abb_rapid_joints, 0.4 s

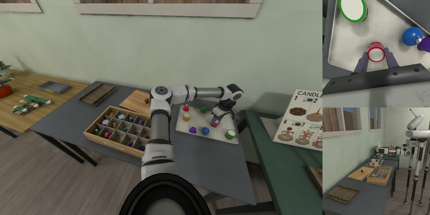R joints -11 95 95 90 85 86 71, 705 -306 47, 0 1 -100, -51 86 1, 44. Torso joints 628. Base. Camera 252 6 583, 71 5 -70, 8 -100 0
MoveAbsJ [-11.3,94.8,94.5,90.2,85.5,86.3,70.6], vmax, fine, tool0;
g_MoveTo 43.8;
Set_torso [628.1];
Set_base [0.0,0.0,0.0];

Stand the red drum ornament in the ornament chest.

MoveAbsJ [-14.1,100.1,89.2,92.0,80.2,91.2,71.3], vmax, fine, tool0;
g_MoveTo 41.5;
Set_base [0.0,-0.1,0.0];
